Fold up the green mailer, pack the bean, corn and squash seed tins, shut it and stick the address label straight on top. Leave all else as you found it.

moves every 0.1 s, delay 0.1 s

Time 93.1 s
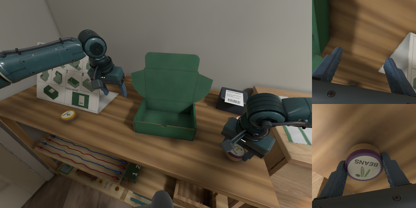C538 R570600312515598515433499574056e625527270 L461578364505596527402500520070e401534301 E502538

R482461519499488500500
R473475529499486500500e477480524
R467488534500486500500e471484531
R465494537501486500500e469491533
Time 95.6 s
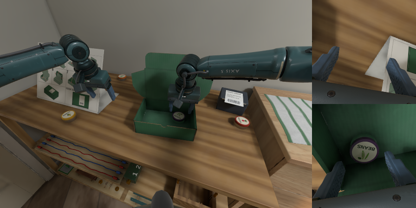C538 R530591355504597523402500519068e589522301 L445581362505596526402500520080e391537294 E502538

R546480486502500499500 L446511493498499501500e478503473
R552489486502500499500e541498471 L447511493498500500500
R552493487e540500468 L447510493498500500500
R553494487501500500500e538503466 L446511493
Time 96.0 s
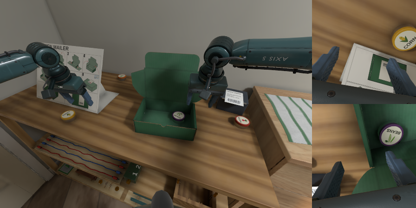C538 R548580349504597525402499519071e605517289 L421586359505597523402500520080e381539282 E502538

R549495487502500500500 L451511494498500501500
R530497492 L471506496
L491502498
R500500500
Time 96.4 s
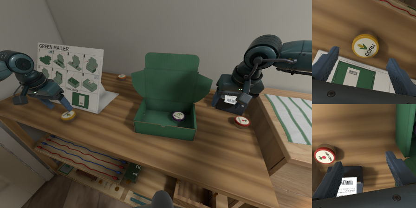C538 R567578344504596528402499518071e619520276 L402590357504598521402500520080e376541274 E502538

hold
hold
hold
L501499501
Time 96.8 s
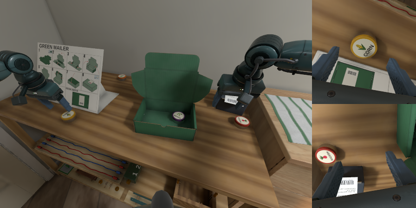C538 R567578343504596527402499519071e619520276 L402590356504598521402500519080e376541274 E502538

hold
hold
hold
L500513504
